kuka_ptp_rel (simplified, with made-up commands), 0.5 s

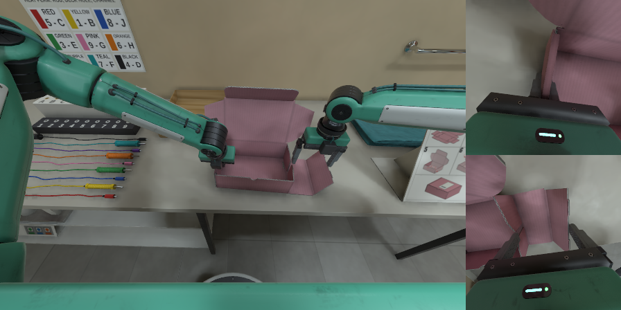R joints 114 55 -117 119 99 -76 65, 501 -262 84, 1 2 -100, -10 -100 -2, 106. L joints 112 19 -125 115 73 -56 96, 544 44 20, 37 -4 -93, -10 -100 0, 9. Torso joints 519. Base. Head 0 47. Camera 132 -2 510, 68 0 -73, 0 -100 0

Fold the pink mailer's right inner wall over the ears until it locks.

R: PTP_REL {A1 0.19, A2 5.63, A3 -0.65, A4 -0.17, A5 -1.42, A6 -2.53, A7 -5.22}
R: GRIP(63.7)
L: PTP_REL {A1 0.02, A2 -0.02, A3 0.00, A4 0.04, A5 -0.02, A6 -0.03, A7 0.06}
L: GRIP(4.7)
